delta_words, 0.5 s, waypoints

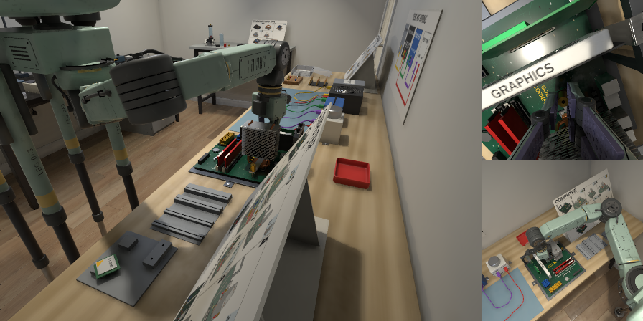R 74 351 688, -2 100 -5, 67 -2 -74, 11. Base. Camera 410, 0 51 86, 100 -1 0

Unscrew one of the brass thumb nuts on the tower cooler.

R right 1 near 1 tipaway 1 ccw 61 tipleft 3 close 3
